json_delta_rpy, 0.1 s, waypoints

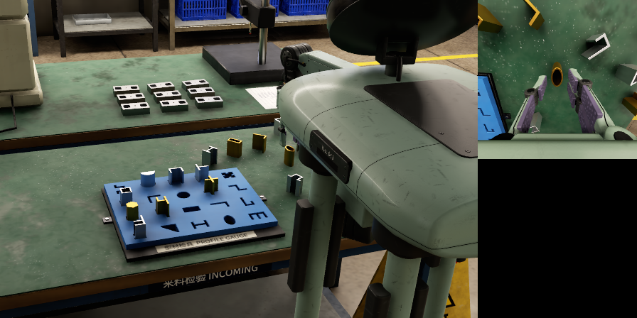R 842 -149 70, 0 -1 -100, 8 -100 1, 38. Base. Camera -737 597 851, 84 -31 -44, -33 -94 4

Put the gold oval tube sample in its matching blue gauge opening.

{"arm": {"position": {"x": -0.4, "y": 0.4, "z": -19.7}}, "base": {"forward": 0.3, "left": 0.3, "turn_left": 0.0}}
